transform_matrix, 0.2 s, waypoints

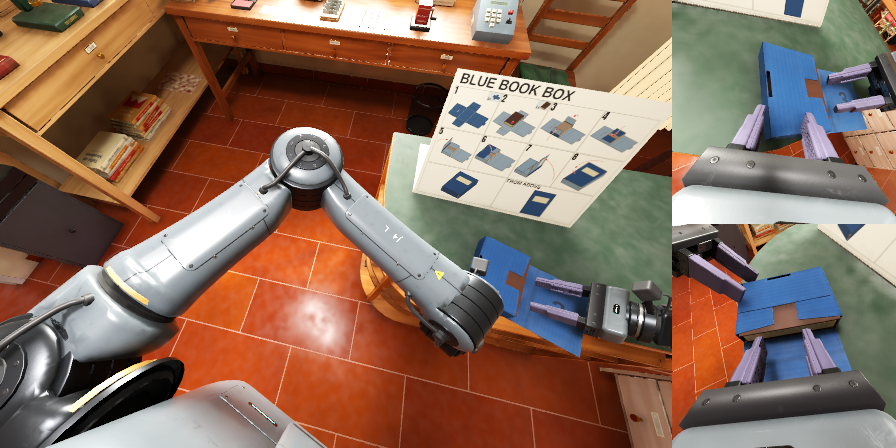R 516 -315 877, -1 80 -59, 100 1 0, 51. L 459 -189 885, 69 -37 -62, -24 -93 28, 52. Base. Camera 212 32 1420, 36 22 -91, 52 -85 0
right matrix: -0.001 1.000 -0.010 0.516 0.594 0.008 0.804 -0.315 0.804 -0.005 -0.594 0.877; gripper: 0.051
left matrix: 0.679 -0.244 0.693 0.459 0.039 -0.930 -0.366 -0.189 0.733 0.276 -0.622 0.885; gripper: 0.052
base: 0.000 0.000 0.000

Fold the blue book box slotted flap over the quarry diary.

right matrix: -0.001 1.000 -0.008 0.518 0.596 0.007 0.803 -0.316 0.803 -0.004 -0.596 0.865
left matrix: 0.659 -0.291 0.693 0.459 -0.032 -0.932 -0.361 -0.190 0.751 0.215 -0.624 0.885
